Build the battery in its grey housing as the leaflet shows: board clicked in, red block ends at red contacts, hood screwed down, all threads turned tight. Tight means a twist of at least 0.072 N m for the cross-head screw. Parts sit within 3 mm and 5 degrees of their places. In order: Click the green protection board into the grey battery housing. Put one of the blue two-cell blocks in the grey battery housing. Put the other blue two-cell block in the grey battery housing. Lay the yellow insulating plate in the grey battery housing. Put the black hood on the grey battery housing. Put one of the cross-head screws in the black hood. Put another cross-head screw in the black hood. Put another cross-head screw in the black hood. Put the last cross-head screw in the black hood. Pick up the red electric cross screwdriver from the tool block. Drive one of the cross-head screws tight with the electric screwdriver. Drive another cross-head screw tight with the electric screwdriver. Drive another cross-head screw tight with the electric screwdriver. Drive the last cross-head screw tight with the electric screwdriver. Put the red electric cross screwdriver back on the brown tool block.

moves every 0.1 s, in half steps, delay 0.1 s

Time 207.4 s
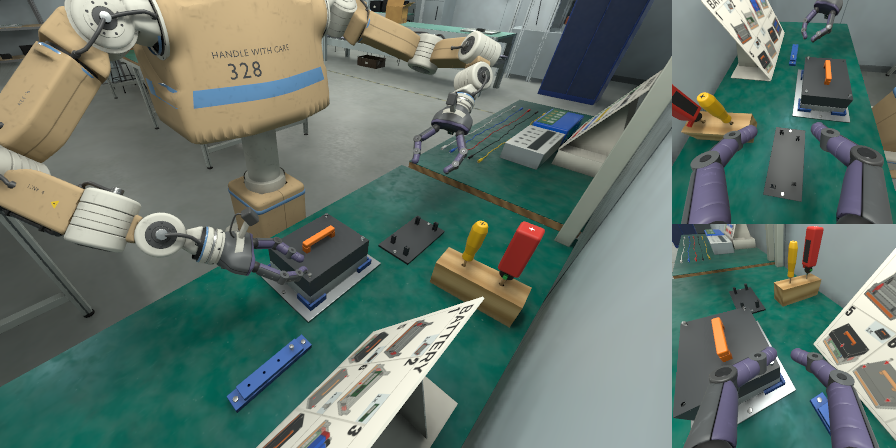C540 R481606346584550523526500403015t500484646i500516647e370559348 L556584411455564438419500558062t500540646i500461646e566542504

R484548418497508501500
R488564438499508502500
R492574455500508500500
R493570475499506502500
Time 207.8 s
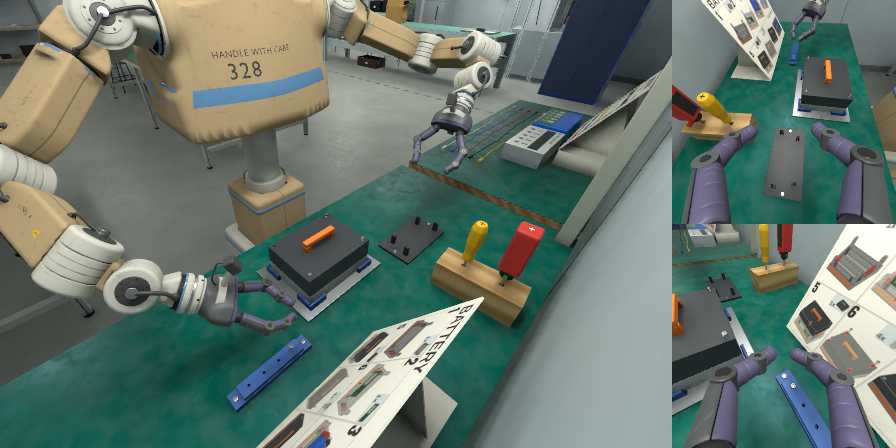C540 R477617328585549518521500402015t500484646i500516647e376560346 L556584411455564438419500558062t500540646i500461646e566542504

R496562489499506502500
R499546497
R499530502
R498512504
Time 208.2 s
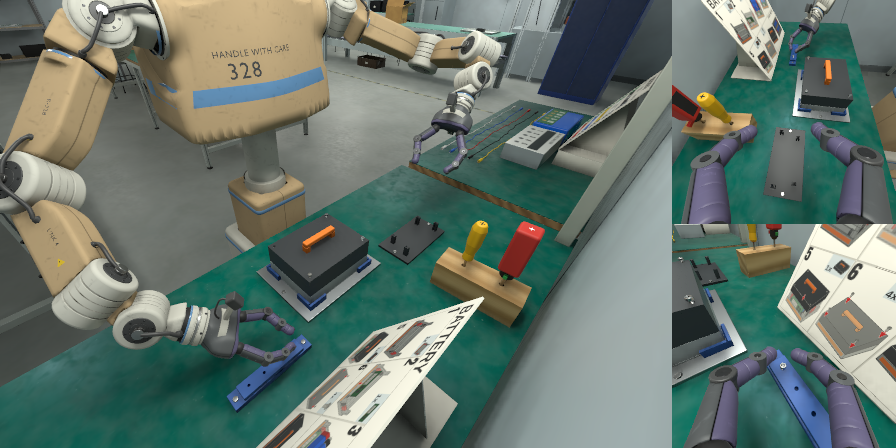C540 R477630324586549515517501402015t500484646i500516647e383564348 L556584411455564438419500558062t500540646i500461646e566542504

R497502501
hold
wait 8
R501496503
hold
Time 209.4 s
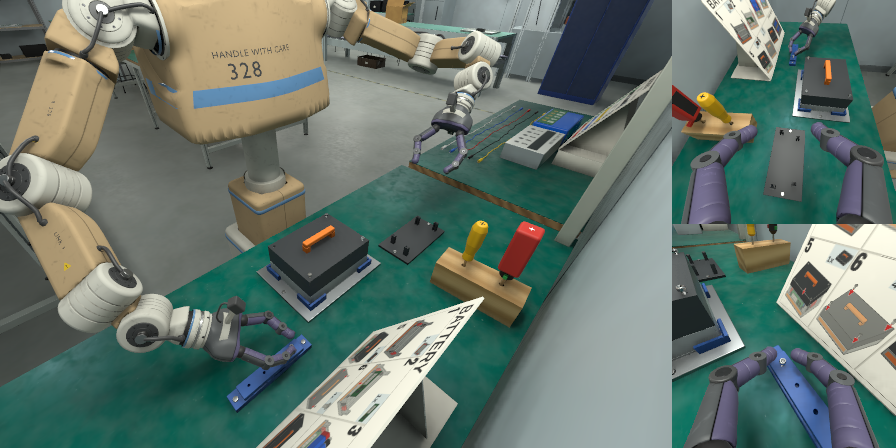C540 R477632324585550515517500401015t500484646i500516647e385565348 L556584411455564438419500558062t500540646i500461646e566542504

hold
hold
R498500504
R496502505498502499500
R496506505
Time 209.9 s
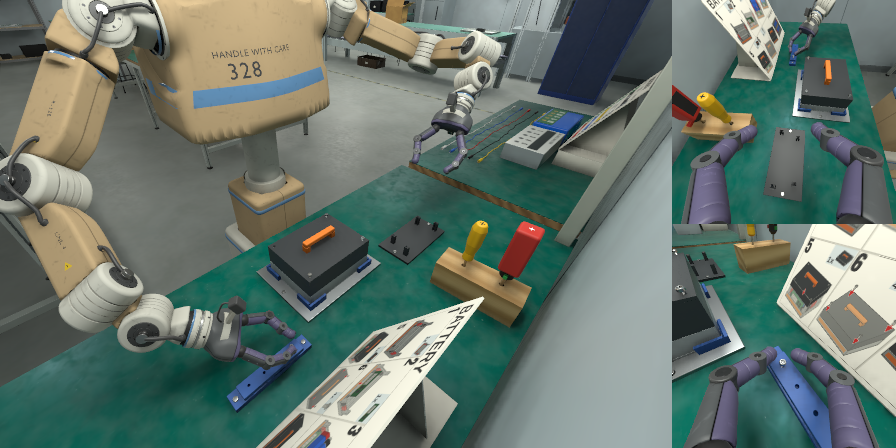C540 R477632324585550515517500401015t500484646i500516647e385565348 L556584411455564438419500558062t500540646i500461646e566542504

R499510502
R499512502
R499512502
hold
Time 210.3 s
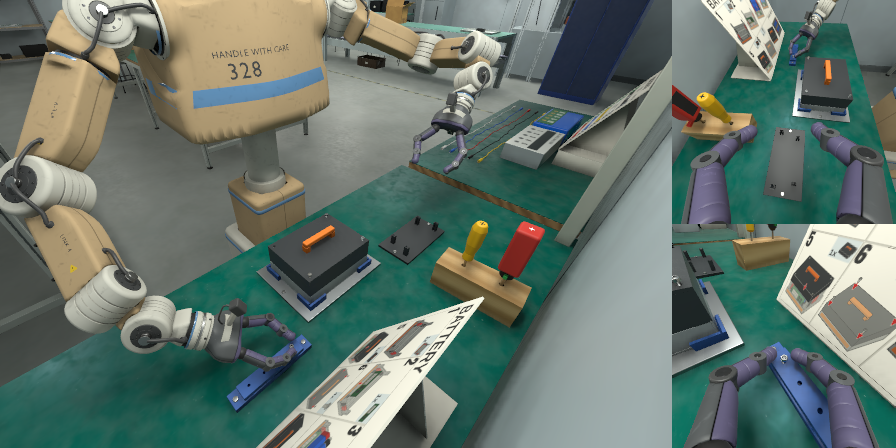C540 R477635324586550514516500401015t500484646i500516647e386566349 L556584411455564438419500558062t500540646i500461646e566542504

hold
hold
hold
Rt500506500i500495500
R499498502
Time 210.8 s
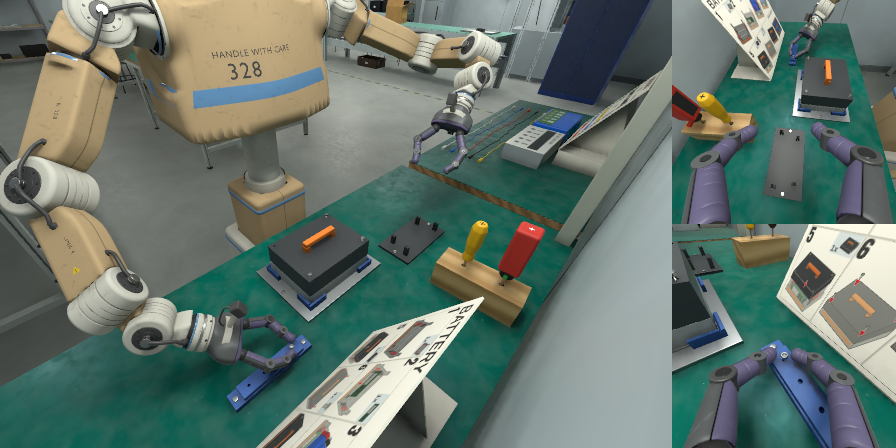C540 R477636324586550514516499401015t500484646i500515647e386566349 L556584411455564438419500558062t500540646i500461646e566542504

Rt500506500i500495500
Rt500506500i500495500
Rt500503498i500496498
Rt500502498
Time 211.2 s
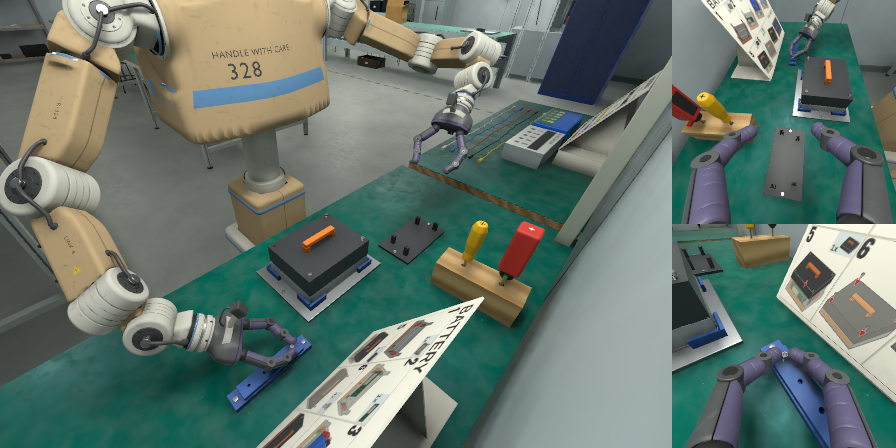C540 R477636324586550514516500401005t500490647i500512648e387566349 L556584411455564438419500558062t500540646i500461646e566542504

hold
hold
hold
R499492502
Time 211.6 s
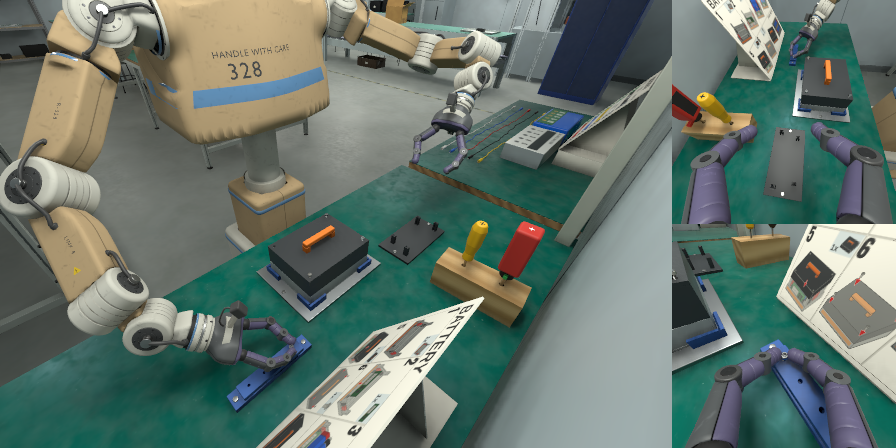C540 R477636324586550514516500401005t500489646i500511646e387566349 L556584411455564438419500558062t500540646i500461646e566542504

R499488502
R497484503
R497480503
R499480502
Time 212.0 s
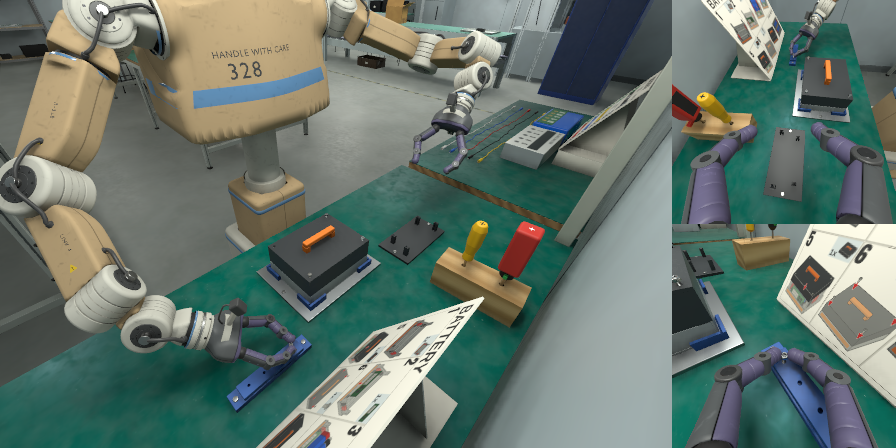C540 R477635324586550514516500401005t500489646i500511646e385566349 L556584411455564438419500558062t500540646i500461646e566542504

R499480502500498500500
R498470505500496500500
R496460514500494500500
R488452536500486500500
